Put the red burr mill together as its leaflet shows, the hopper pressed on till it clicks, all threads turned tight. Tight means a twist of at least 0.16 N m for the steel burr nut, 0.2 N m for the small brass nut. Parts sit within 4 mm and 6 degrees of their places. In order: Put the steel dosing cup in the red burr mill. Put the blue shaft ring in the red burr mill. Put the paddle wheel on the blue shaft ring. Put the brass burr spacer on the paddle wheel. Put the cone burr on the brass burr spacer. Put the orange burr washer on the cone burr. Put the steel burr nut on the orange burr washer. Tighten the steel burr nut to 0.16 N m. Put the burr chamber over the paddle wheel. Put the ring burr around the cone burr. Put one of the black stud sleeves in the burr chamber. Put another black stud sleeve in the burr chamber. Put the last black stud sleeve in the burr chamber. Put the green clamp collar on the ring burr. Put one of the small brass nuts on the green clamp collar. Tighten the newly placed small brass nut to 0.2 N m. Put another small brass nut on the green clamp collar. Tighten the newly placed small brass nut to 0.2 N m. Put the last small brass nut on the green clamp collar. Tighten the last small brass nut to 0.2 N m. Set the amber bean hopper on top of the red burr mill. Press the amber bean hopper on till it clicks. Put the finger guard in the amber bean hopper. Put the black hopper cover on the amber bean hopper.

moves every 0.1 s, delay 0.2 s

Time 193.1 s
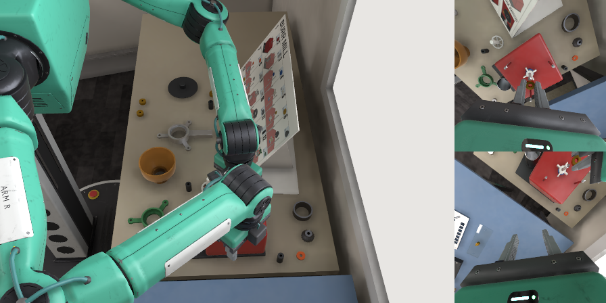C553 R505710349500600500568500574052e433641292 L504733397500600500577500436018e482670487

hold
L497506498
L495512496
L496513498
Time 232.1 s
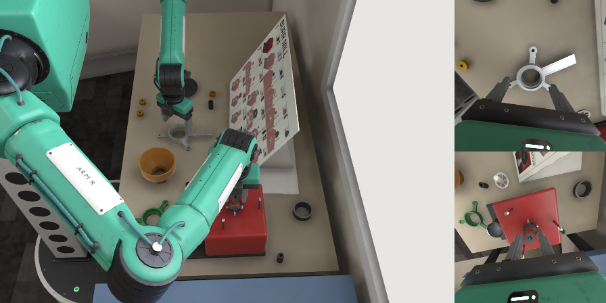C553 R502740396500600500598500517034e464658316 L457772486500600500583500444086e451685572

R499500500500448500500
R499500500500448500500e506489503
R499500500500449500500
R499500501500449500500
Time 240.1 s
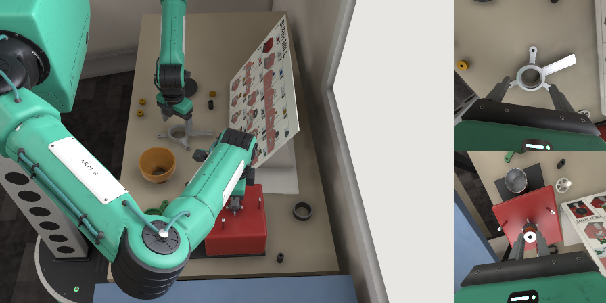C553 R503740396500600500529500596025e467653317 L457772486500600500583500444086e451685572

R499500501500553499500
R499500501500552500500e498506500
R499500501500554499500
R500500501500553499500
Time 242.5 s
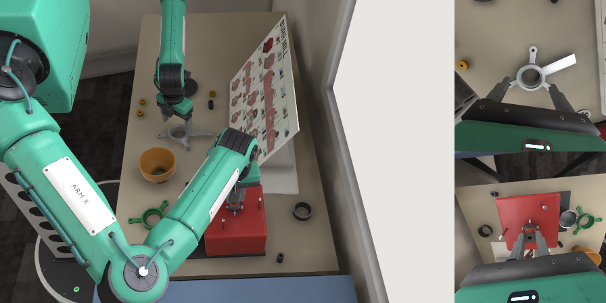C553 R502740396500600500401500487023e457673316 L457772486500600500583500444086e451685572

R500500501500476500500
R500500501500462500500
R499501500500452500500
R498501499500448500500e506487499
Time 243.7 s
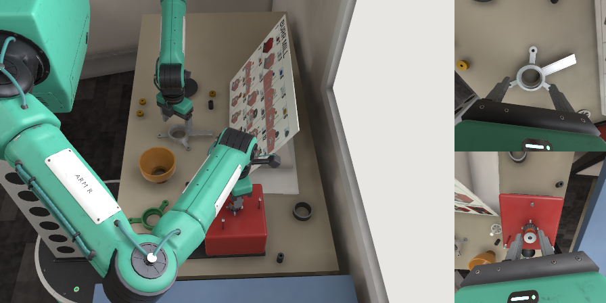C553 R503740396500600500548500412034e462663315 L457772486500600500583500444086e451685572

R499500501500448500500
R499500501500448500500
R499500500500447500500e506488502
R499500500500447500500
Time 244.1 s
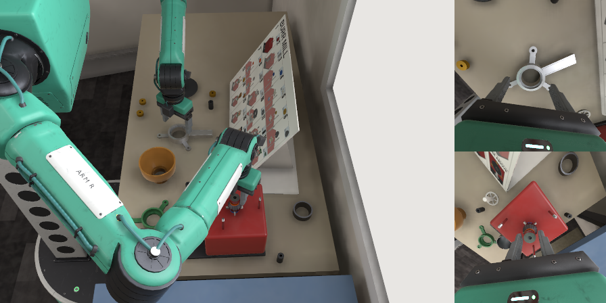C553 R503740396500600500596500472034e463660316 L457772486500600500583500444086e451685572

R499500500500447500500
R499501500500446501500
R499500500500448501500
R499500500500447500500e505489502
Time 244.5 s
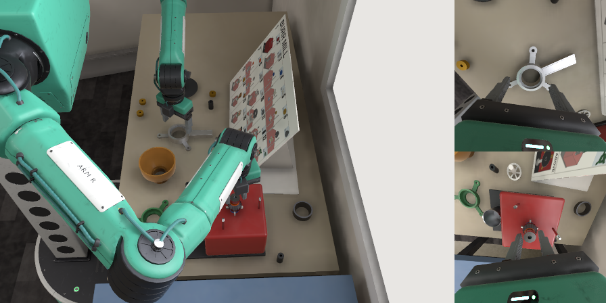C553 R503740396500600500587500550034e465656316 L457772486500600500583500444086e451685572

R499500500500447500500
R499500501500447500500
R499501500500446500500
R499500500500448500500
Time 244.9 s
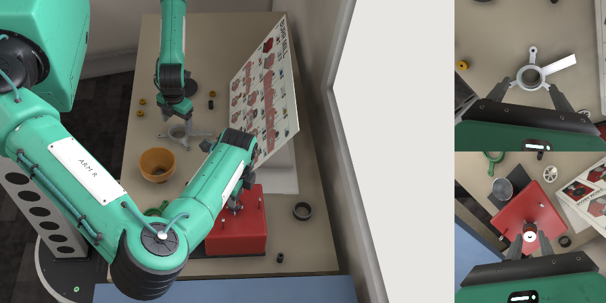C553 R503740396500600500524500597034e467652317 L457772486500600500583500444086e451685572

R499501500499449500500e506490504
R499501501499458500500
R499500501500472500474
R499500500500495500500
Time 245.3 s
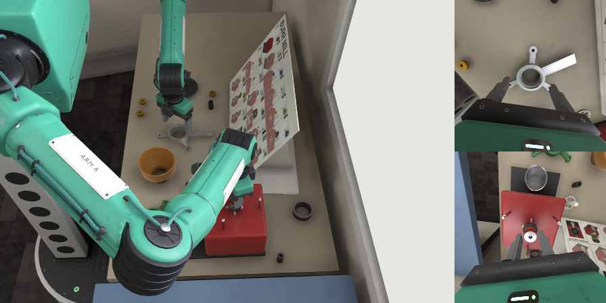C553 R503740396500600500453500588034e469649318 L457772486500600500583500444086e451685572

R499500500500518500500
R499500500500536500500
R499500500500548500500
R499500500500552500500e498505499
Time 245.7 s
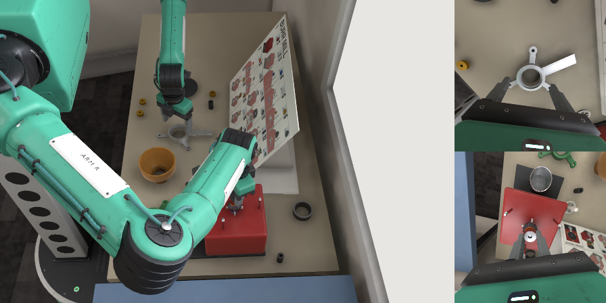C553 R503740396500600500471500596025e468650317 L457772486500600500583500444086e451685572

R499500500500554500500
R499500501500553500500
R499500501500553499500
R499500501500553499500e498506500
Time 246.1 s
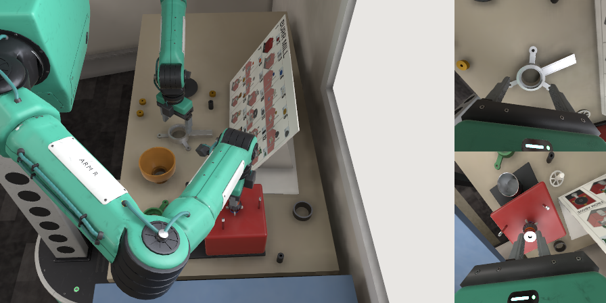C553 R503740396500600500547500588025e466653317 L457772486500600500583500444086e451685572

R499500501500553500500
R499500501500554499500
R499500501500553499500
R500500502501554499500e498506500
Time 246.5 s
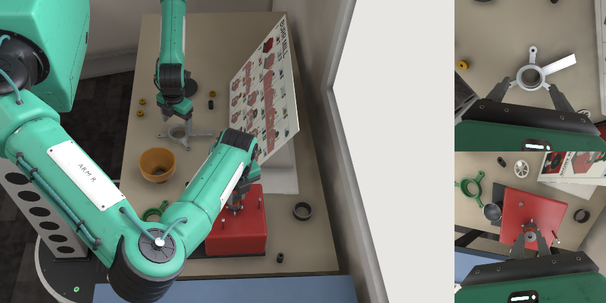C553 R503740396500600500596500527025e465657316 L457772486500600500583500444086e451685572

R500500502501553499500
R500500502500553499500
R501500501500553499500
R501500501500553499500
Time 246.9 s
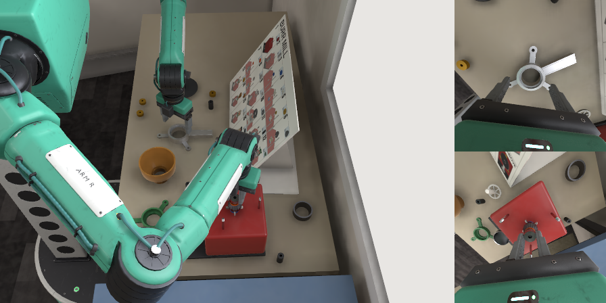C553 R502740396499600500586501449025e463661316 L457772486500600500583500444086e451685572

R501500501500554498500e498506501
R501500501500554498500
R501500501500553499500
R502500500499552499500
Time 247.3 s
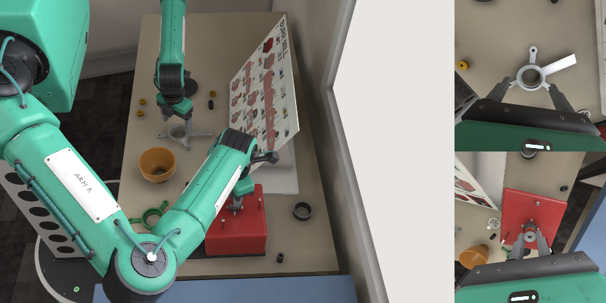C553 R502740396499600500523501403025e461664315 L457772486500600500583500445086e451685572

R502500500499553499500
R502500500499553499500e498507501
R502500500499553499500
R501500499499553499500
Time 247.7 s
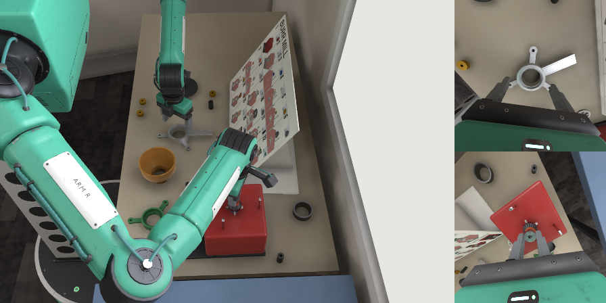C553 R502740396499600501447500415025e459669315 L457772486500600500583500444086e451685572

R501500499499552499500
R501500499499542499500e499505502
R501500499499530499500
R501500499500516499500
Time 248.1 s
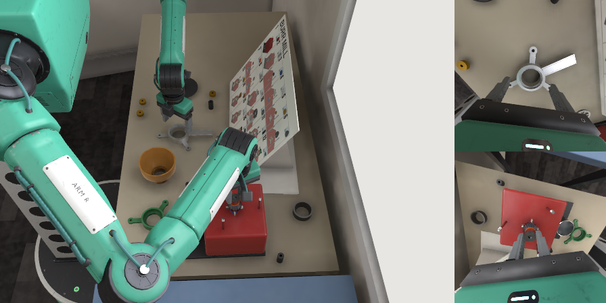C553 R502740397499600500404500473025e457673316 L457772486500600500583500445086e451685572

R501500499500506499500
hold
hold
R499501500500500500500
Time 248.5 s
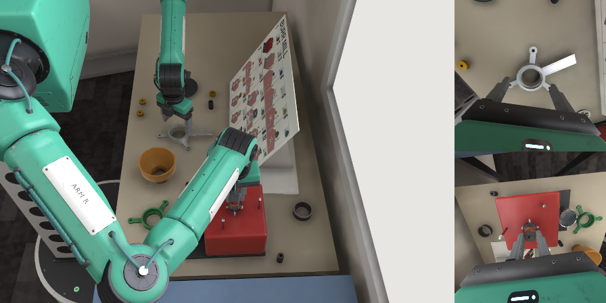C553 R502740397499600500401499488025e457673316 L457772486500600500583500444086e451685572

hold
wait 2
R500500499500487499510 L500510500
R500500499500474499509 L501519499500501500500
R500500499500461500500 L500519499
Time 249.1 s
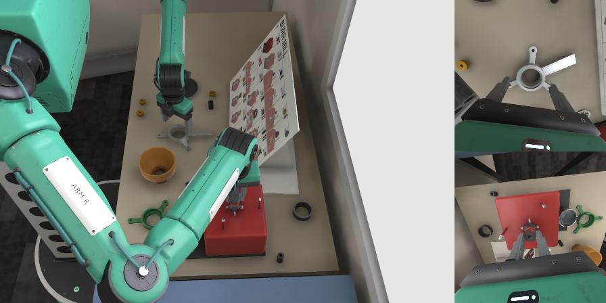C553 R503740396500600500402500481035e457673316 L457774486500600500583500445086e450685572

R500500500499451500500 L499516500
R499501500499446500500 L499514501
R498500501500445500500e507487500 L499511500
R499500500500446501500 L499506500
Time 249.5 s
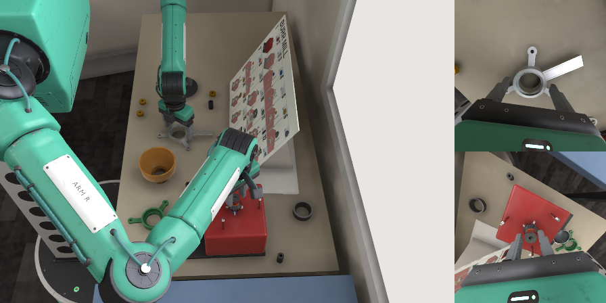C553 R503740396500600500437500422034e459670315 L457781485500600500583500444086e450689570

R499500500500445501500
R499501501500445500500
R499501500500446500500
R499500500500446500500e506488501
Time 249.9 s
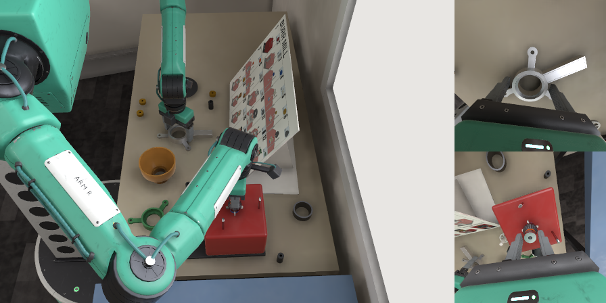C553 R503740396500600500514500401034e461665315 L457782485500600500583500444086e450689569

R499500500500446500500
R499500501500446500500
R499500501500445501500
R499500500500445501500
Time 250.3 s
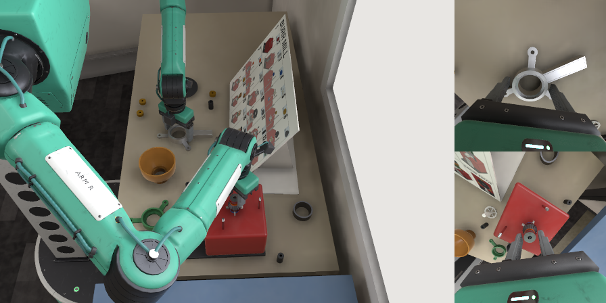C553 R503740396500600500582500443034e463661315 L457782485500600500583500444086e450689569

R499501500500445500500e506488502
R499500500500446500500
R499500500500445500500
R499500500500446501500
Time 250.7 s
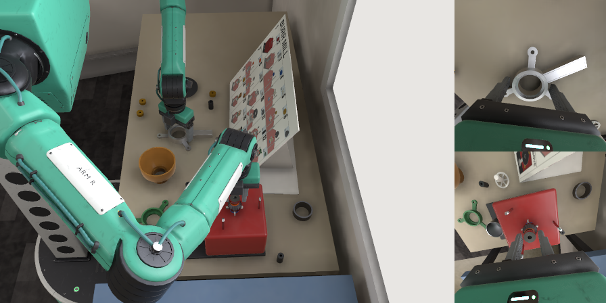C553 R503740396500600500598500522034e465657316 L457782485500600500583500444086e450689569

R499500500500446501500
R499500501500446500500
R499501500500446500500e506488503
R499500500500445500500
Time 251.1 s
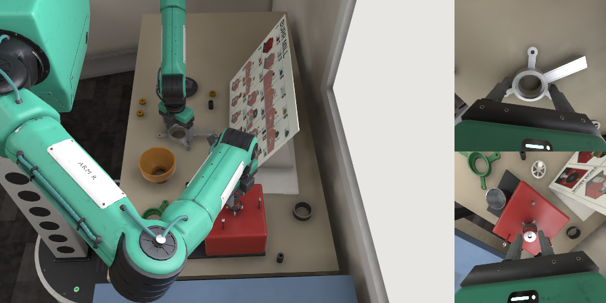C553 R503740396500600500550500586034e466654316 L457782485500600500583500444086e450689569

R499500500500447500500
R499501501500458500500
R499500501500471500474
R499500500499495500500
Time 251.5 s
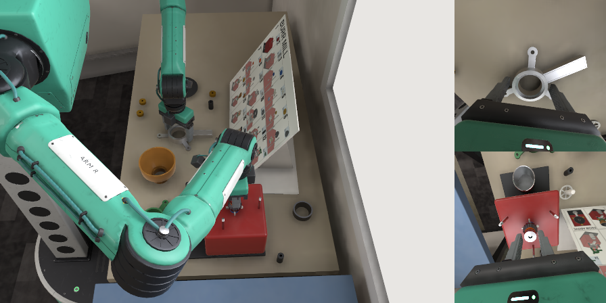C553 R503740396500600500477500597034e468650317 L457782485500600500583500444086e450689569

R499500500499518500500
R499501500500536500500
R499501500500548500500
R499501500500553500500e498505499
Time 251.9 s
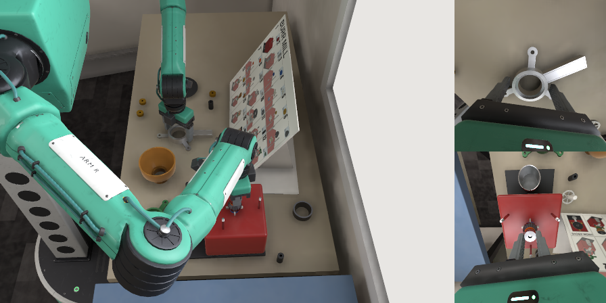C553 R503740396500600500495500600024e467651317 L457782485500600500583500444086e450689569

R499501500500553499500
R499501501500553499500
R499501501500553499500
R499501501501554500500e497507499
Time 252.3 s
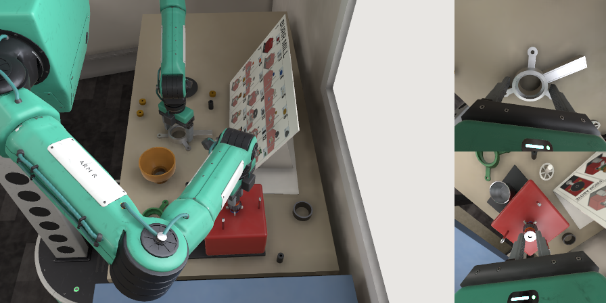C553 R503740396500600500568500573024e466655316 L457782485500600500583500444086e450689569

R499501501501553499500
R500501501500552499500
R500501501500553499500
R500501501500553499500e498506500
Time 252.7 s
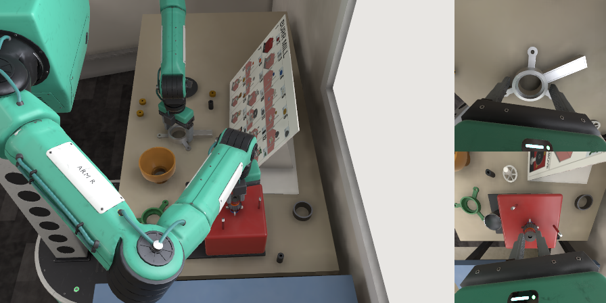C553 R502740396500600500600500502024e464658316 L457782485500600500583500444086e450689569

R500501500500553499500 L500501500
R500501500500553499500
R500501500500553499500
R500501500500553499500
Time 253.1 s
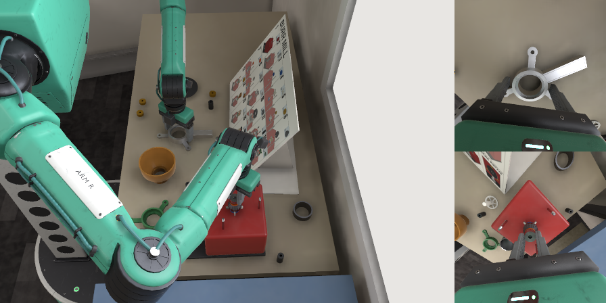C553 R502740396499600500571500430023e462662315 L457782485500600500583500444086e450689569

R500501500500554499500e498506501
R500501500500553499500
R500501500500551499500
R500501500500542499500
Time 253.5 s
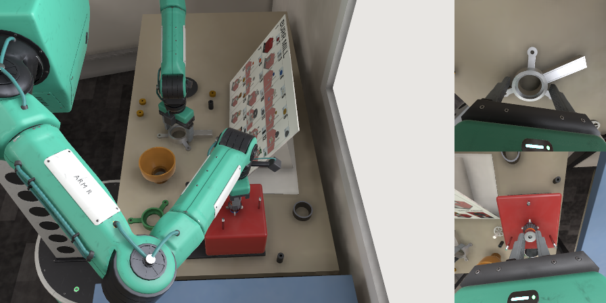C553 R502740396500600500498500400023e461666315 L457782485500600500583500444086e450689569

R500501500500531500500
R500501500500515500500
hold
R500501500499501499500
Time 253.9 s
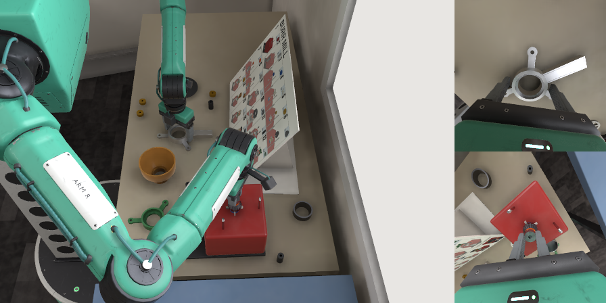C553 R502740396500600501453500411023e459668315 L457782485500600500583500444086e450689569

hold
R500501500500500500500
hold
hold
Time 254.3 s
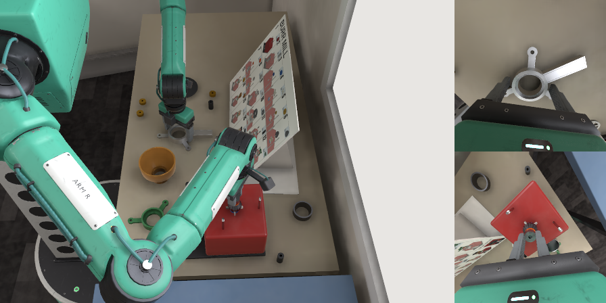C553 R502740396500600500453500412023e459669315 L457782485500600500583500444086e450689569

R500501500500507500500
R500501500500514500500
R500501500500517499500
R500501500500516499500e501499501
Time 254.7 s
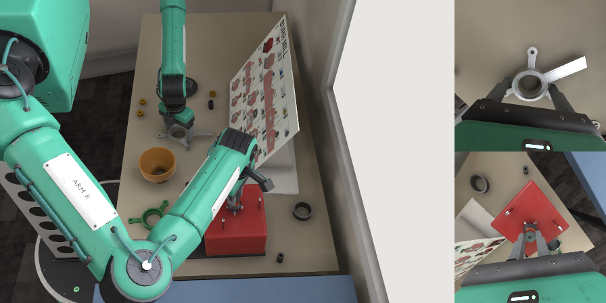C553 R502740396500600500444500417023e459669315 L457782485500600500583500444086e450689569

R500501500500510500500
hold
hold
R500501500499501500513 L499501500500500500474
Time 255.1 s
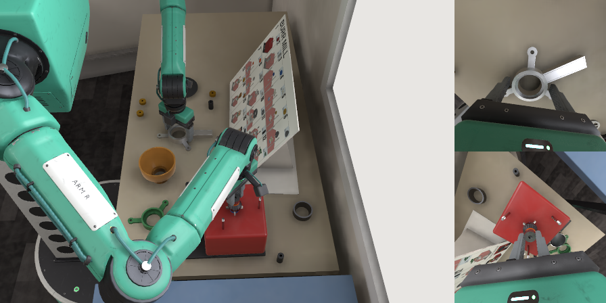C553 R502740396500600500432500426023e459669315 L457782485500600500583500444086e450689569

hold
R500501500500500500500
hold
R498499500 L499498500
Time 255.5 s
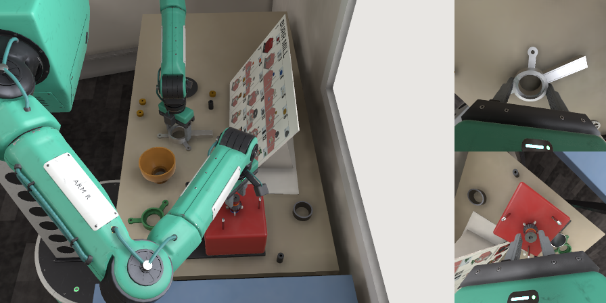C553 R503740396500600500432500427036e459669316 L457782485500600500583500444068e450689569

R498492500 L499486501
R499485498 L500472500500498500500
R500486486500497499500 L502463496501486500500
R501493471500495500500 L504462491501473500500
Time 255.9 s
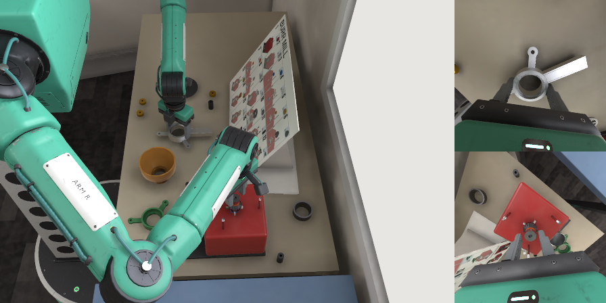C553 R503737396500600500432500427036e459668315 L457776485500600500583500445068e450687571

R501500458500493500500 L508462483500467500500
R501506451500492500538 L511464476500465500500
R501509450500492500500 L514468471501465500500e515507479
R501510451500492500500 L515471469501465500500e517508474
